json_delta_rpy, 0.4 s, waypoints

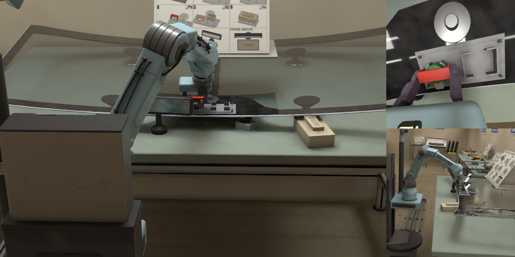R 581 -260 934, 42 0 -91, 0 -100 0, 55. Base. Camera -1383 -354 1632, 92 6 -38, 6 -100 -1

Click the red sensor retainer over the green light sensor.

{"arm": {"position": {"x": 0.1, "y": -0.1, "z": -10.8}, "grip": 0.64}, "base": {"forward": 0.0, "left": 0.2, "turn_left": 0.0}}
